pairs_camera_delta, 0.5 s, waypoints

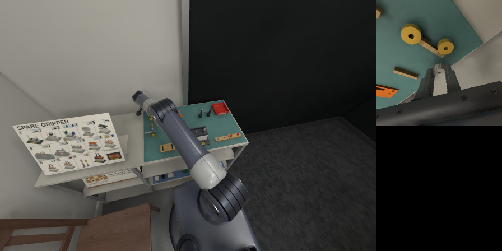R -267 -115 971, 11 23 97, -95 -26 17, 23. Base. Head -13 52. Camera 732, 1 -62 -79

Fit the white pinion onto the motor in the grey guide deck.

position x=+82 y=+20 z=-72 rotation rx=-7.3 ry=+11.2 rz=+32.6 grip=-23 | base forward=+0 left=+0 turn_left=+0.0
